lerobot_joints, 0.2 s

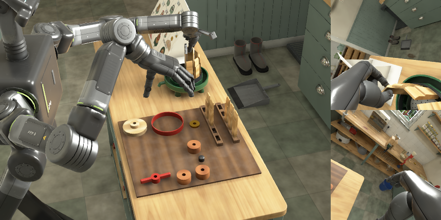R joints 111 44 -64 102 -102 104 -134, 457 -204 514, 7 -5 -100, 99 9 7, 96, tips 15 -12 123, 21 106 124, 4 106 125, -13 107 122, -28 104 102. L joints 62 51 -51 61 26 -95 62, 515 584 161, -26 11 -96, -38 -93 -1, 0, tips 16 -38 124, 16 -56 126, 7 -45 62, -10 -43 56, -22 -42 51. Torso joints 384. Base. Camera 524 -1361 1357, -5 79 -62, 100 4 -4
{"right_j1.pos": 110.9, "right_j2.pos": 44.5, "right_j3.pos": -63.5, "right_j4.pos": 101.5, "right_j5.pos": -101.5, "right_j6.pos": 103.7, "right_j7.pos": -133.8, "right_grip.pos": 100, "right_thumb_x.pos": 15.0, "right_thumb_y.pos": -12.0, "right_thumb_z.pos": 123.1, "right_index_x.pos": 21.1, "right_index_y.pos": 105.6, "right_index_z.pos": 124.2, "right_middle_x.pos": 4.0, "right_middle_y.pos": 106.3, "right_middle_z.pos": 125.3, "right_ring_x.pos": -12.5, "right_ring_y.pos": 106.7, "right_ring_z.pos": 121.6, "right_little_x.pos": -28.1, "right_little_y.pos": 104.4, "right_little_z.pos": 102.2, "left_j1.pos": 62.0, "left_j2.pos": 51.0, "left_j3.pos": -51.3, "left_j4.pos": 61.2, "left_j5.pos": 26.4, "left_j6.pos": -94.8, "left_j7.pos": 61.7, "left_grip.pos": 0, "left_thumb_x.pos": 16.0, "left_thumb_y.pos": -37.8, "left_thumb_z.pos": 123.9, "left_index_x.pos": 16.0, "left_index_y.pos": -56.0, "left_index_z.pos": 125.6, "left_middle_x.pos": 6.7, "left_middle_y.pos": -45.0, "left_middle_z.pos": 62.2, "left_ring_x.pos": -10.2, "left_ring_y.pos": -43.0, "left_ring_z.pos": 56.0, "left_little_x.pos": -21.9, "left_little_y.pos": -41.9, "left_little_z.pos": 50.8, "t1.pos": 383.6, "forward.pos": 0.0, "left.pos": 0.0, "turn_left.pos": 0.0}

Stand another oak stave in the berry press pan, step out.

{"right_j1.pos": 110.9, "right_j2.pos": 44.5, "right_j3.pos": -63.5, "right_j4.pos": 101.5, "right_j5.pos": -101.5, "right_j6.pos": 103.7, "right_j7.pos": -133.8, "right_grip.pos": 100, "right_thumb_x.pos": 14.9, "right_thumb_y.pos": -12.0, "right_thumb_z.pos": 123.1, "right_index_x.pos": 21.1, "right_index_y.pos": 105.6, "right_index_z.pos": 124.3, "right_middle_x.pos": 3.9, "right_middle_y.pos": 106.3, "right_middle_z.pos": 125.3, "right_ring_x.pos": -12.6, "right_ring_y.pos": 106.7, "right_ring_z.pos": 121.6, "right_little_x.pos": -28.2, "right_little_y.pos": 104.3, "right_little_z.pos": 102.2, "left_j1.pos": 61.5, "left_j2.pos": 50.6, "left_j3.pos": -51.3, "left_j4.pos": 60.5, "left_j5.pos": 26.2, "left_j6.pos": -94.0, "left_j7.pos": 62.0, "left_grip.pos": 0, "left_thumb_x.pos": 16.8, "left_thumb_y.pos": -46.8, "left_thumb_z.pos": 121.0, "left_index_x.pos": 17.7, "left_index_y.pos": -45.5, "left_index_z.pos": 121.8, "left_middle_x.pos": 6.6, "left_middle_y.pos": -45.0, "left_middle_z.pos": 62.1, "left_ring_x.pos": -10.4, "left_ring_y.pos": -43.3, "left_ring_z.pos": 56.0, "left_little_x.pos": -21.4, "left_little_y.pos": -41.9, "left_little_z.pos": 50.7, "t1.pos": 383.6, "forward.pos": 0.0, "left.pos": 0.0, "turn_left.pos": 0.0}
